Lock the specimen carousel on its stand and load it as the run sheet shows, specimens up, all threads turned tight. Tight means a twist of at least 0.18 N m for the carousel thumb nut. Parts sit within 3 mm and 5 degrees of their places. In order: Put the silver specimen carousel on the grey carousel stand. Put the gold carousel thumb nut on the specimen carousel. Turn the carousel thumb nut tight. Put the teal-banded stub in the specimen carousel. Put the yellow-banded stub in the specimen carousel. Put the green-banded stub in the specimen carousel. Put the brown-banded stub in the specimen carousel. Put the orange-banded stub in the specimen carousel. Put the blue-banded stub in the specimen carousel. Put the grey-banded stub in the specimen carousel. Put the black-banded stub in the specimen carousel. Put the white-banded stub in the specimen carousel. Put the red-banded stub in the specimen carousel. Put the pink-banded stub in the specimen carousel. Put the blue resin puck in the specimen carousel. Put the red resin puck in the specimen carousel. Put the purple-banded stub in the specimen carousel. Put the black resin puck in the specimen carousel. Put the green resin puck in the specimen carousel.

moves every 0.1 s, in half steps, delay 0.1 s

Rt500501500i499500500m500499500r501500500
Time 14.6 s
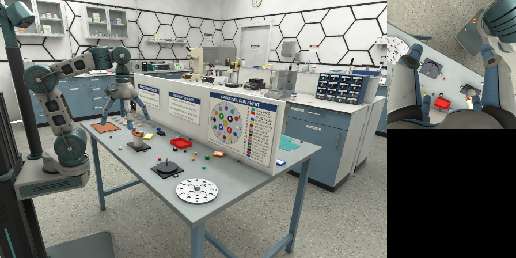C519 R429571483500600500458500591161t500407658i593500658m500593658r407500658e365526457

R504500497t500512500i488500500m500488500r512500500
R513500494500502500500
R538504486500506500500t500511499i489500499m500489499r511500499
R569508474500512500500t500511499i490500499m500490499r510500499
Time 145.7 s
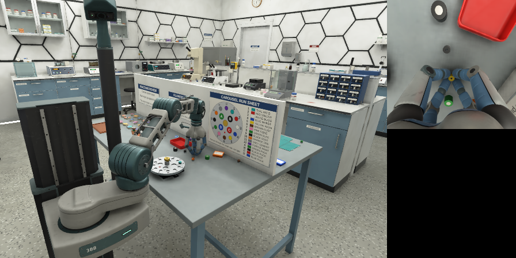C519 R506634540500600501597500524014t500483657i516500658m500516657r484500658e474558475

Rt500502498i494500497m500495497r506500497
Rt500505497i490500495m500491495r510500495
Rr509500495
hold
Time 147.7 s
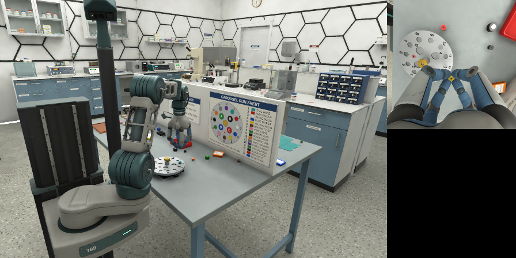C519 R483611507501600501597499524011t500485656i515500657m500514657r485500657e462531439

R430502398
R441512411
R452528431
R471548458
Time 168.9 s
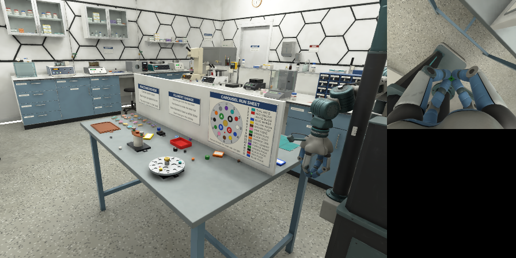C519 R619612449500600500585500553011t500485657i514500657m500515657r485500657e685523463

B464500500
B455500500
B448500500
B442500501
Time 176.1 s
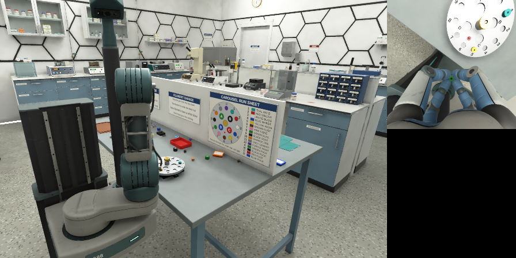C519 R446612470500600500554500416011t500485656i514500657m500515657r485500657e461523404

Ri492498496r508498496
Ri492498496r508498496
R500498502i492498496r508498496 B500500500
R501490508i492498496r508498496
R506486521i492498496r508498496
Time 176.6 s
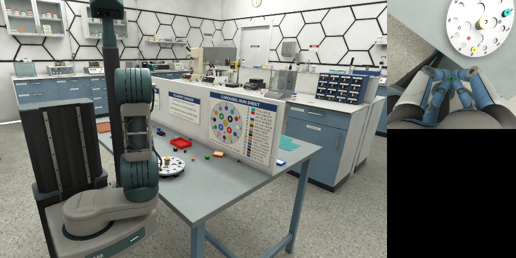C519 R446612470500600500553500415011t500485656i514500657m500515657r485500657e461523404

R514490550i492498496r508498496
R525500577i491498496r508498496
R531518600i491498496r508498496
R532538606i491498496r508498496
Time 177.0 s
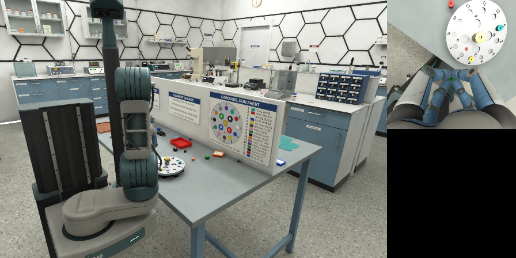C519 R448610478500600500554500416011t500485656i514500657m500515657r485500657e459523412

R528558593502500500500i491498496r508498496
R521564567i491498495r508498495
R512546537i491498495r508498495
R505526515i491498495r508498496
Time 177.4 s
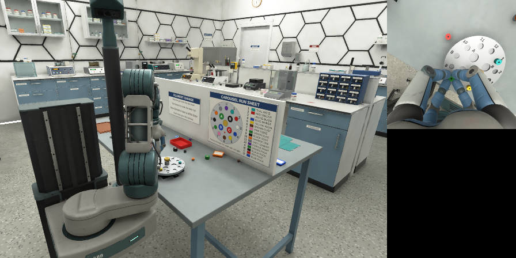C519 R455621499500600499554499416011t500485656i514500657m500515657r485500657e458527434

Ri492498495r508498496
Ri492498496r508498497
Ri492498496r508498496
Ri492498496r508498496
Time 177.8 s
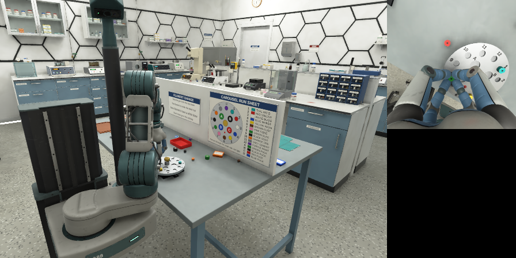C519 R456624501500600500554500416011t500485656i514500657m500515657r485500657e458528436

Ri491498496r508498496
Ri491498496r508498496
Ri491498496r508498496
Ri491498496r508498496
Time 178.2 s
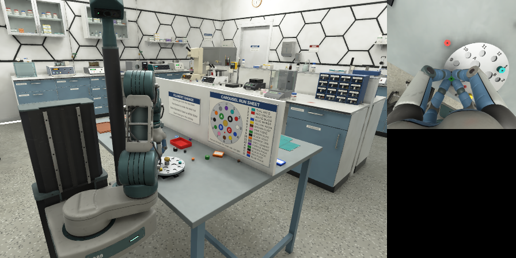C519 R456624501500600500554500416011t500485656i514500657m500515657r485500657e458528436

R498502500i491498496r508498496
R498504498i491498496r508498496
R498508498i491498495r508498496
R500510500i491498495r508498496
R500510500i491498495r508498496
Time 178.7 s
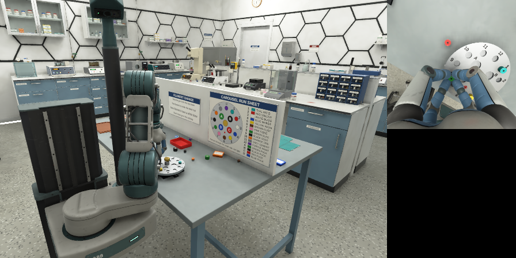C519 R455625501500600500554500416011t500485656i514500657m500515657r485500657e458528436

R500508500i491498496r508498496
R500508500i491498496r508498496
R500506500i491498496r508498496
R500500500i492498496r508498496
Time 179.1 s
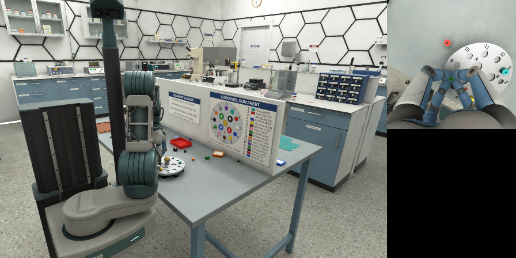C519 R455627501500600500553500415011t500485656i514500657m500515657r485500657e458528437

Ri492498496r508498496
Ri492498496r508498496
Ri492498496r508498496
Ri492498496r508498496
Ri492498496r508498496
Rt500502499i495499498m500496498r505499498
Rt500501500i499500500m500499500r501500500
Rt500498500i502500500m500502500r498500500
Rt500497500i503500500m500503500r497500500
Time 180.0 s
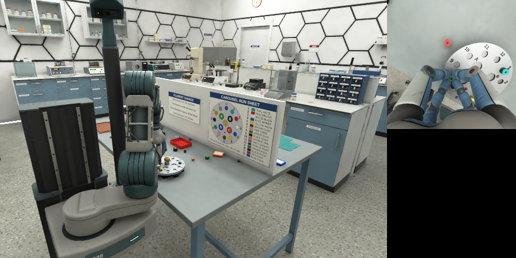C519 R455627501500600500554500416012t500484657i515500657m500516657r484500657e458528437

hold
Rt500499500m500501500
Rr499500500
Rt500501500
hold
Ri501500500
hold
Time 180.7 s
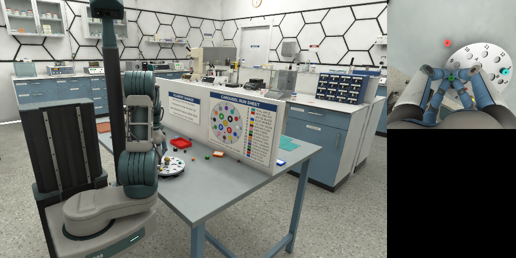C519 R455627501500600500554500416016t500483657i517500657m500517657r482500657e458528437

R500496500m500501500
R500486500
R500468500t500499500i502500500m500501500
R500446498t500498500m500501500r499500500
R504438499500498500500t500498501
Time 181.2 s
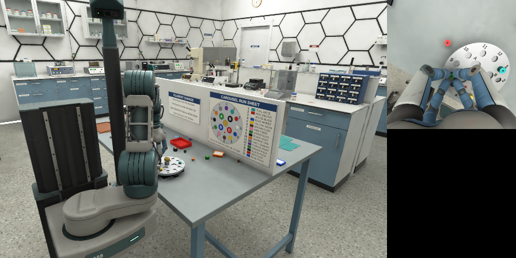C519 R456624501500600500554500416017t500483657i518500657m500518657r482500657e458527436

R514450500500492500500t500498501m500501501r499500501
R536470496498480500500i501500501
R570486492498462500500
R602496489500446500500
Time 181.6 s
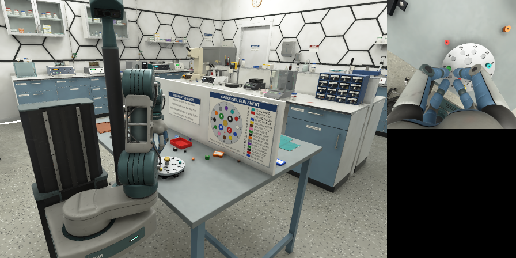C519 R459613501500600500559500420020t500480657i519500657m500519657r481500657e459526432

R622502488500434500500
R630502489500428500500
R632500488500426500500
R634500488502426500500
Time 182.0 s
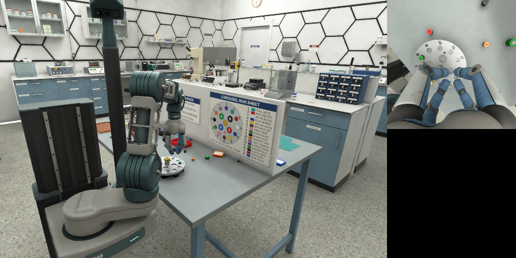C519 R483613498499600500589501454021t500480657i520500658m500520658r480500658e466528431

R634500486502426498500
R634500486500426498500
R632500488500426498500
R632502488502426498500
